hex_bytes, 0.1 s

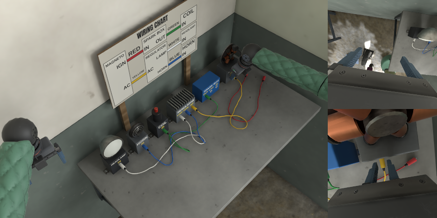R 284 1234 1157, -23 94 25, 73 0 68, 26. L -430 936 498, 0 100 0, 80 0 60, 110. Base. Camera 1288, -4 79 61, 100 6 0

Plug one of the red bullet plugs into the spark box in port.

7B68527637BC7FD8BAC29800800800800800800000800800800
